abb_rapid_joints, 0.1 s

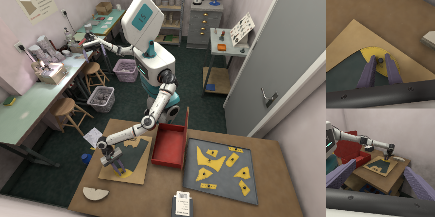R joints 28 59 15 99 -44 94 -39, 392 -278 428, 14 96 -23, 98 -16 -10, 128. L joints 66 31 -71 48 -140 94 112, 580 467 35, -6 53 -84, 99 11 0, 24. Torso joints 384. Base. Camera 477 860 1078, -31 -53 -79, -85 53 -2
T_ROB_R: MoveAbsJ [27.8,59.4,15.0,98.9,-44.5,93.7,-38.6], vmax, fine, tool0;
T_ROB_R: g_MoveTo 128.0;
T_ROB_L: MoveAbsJ [66.2,31.3,-70.5,48.2,-139.6,93.7,112.3], vmax, fine, tool0;
T_ROB_L: g_MoveTo 23.5;
Set_torso [384.4];
Set_base [0.0,0.0,0.0];

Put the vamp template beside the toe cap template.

T_ROB_R: MoveAbsJ [27.7,59.4,15.1,98.9,-44.4,93.7,-38.6], vmax, fine, tool0;
T_ROB_L: MoveAbsJ [66.8,32.0,-70.4,49.5,-139.4,94.9,112.3], vmax, fine, tool0;
Set_base [-0.3,0.1,0.0];
